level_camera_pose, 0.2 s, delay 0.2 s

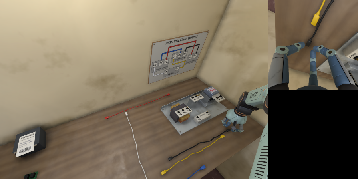R 590 703 404, 12 99 5, -37 0 93, 19, tips 0 -36 147, 7 4 147, -7 4 147. Base. Head 3 44. Camera 744, 0 70 72, 100 0 0
R648676351512599505463500593019t500500500i500500500m500500500 B500500500 E500500

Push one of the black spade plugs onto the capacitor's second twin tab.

R647682350510599504462500592018i499500500m501500500 E500501
